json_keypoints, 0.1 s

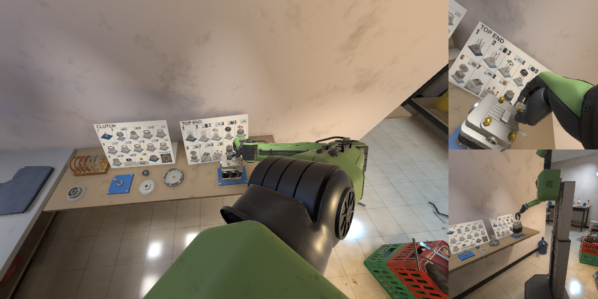R 345 -438 240, 11 -6 -99, 74 -66 12, 25, tips 14 25 125, 24 64 125, 6 66 126, -10 40 66. Base. Head -49 54. Camera 98 -55 892, 38 -44 -81, -75 -66 0
{"arm": {"points": [332.4, -430.9, 359.1, 328.3, -423.5, 237.3, 361.9, -453.5, 242.8], "thumb": [14.3, 24.9, 125.2], "index": [23.8, 64.4, 125.5], "middle": [6.1, 66.2, 125.6], "ring": [-10.1, 40.0, 65.9]}, "base": [0.0, 0.0, 0.000], "head": [-0.850, 0.950]}

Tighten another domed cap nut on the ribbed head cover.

{"arm": {"points": [338.6, -403.6, 362.4, 331.7, -396.0, 241.1, 358.9, -426.4, 244.6], "thumb": [15.3, 28.9, 124.2], "index": [23.9, 64.3, 125.5], "middle": [6.6, 64.7, 125.8], "ring": [-10.1, 40.0, 66.1]}, "head": [-0.848, 0.950]}
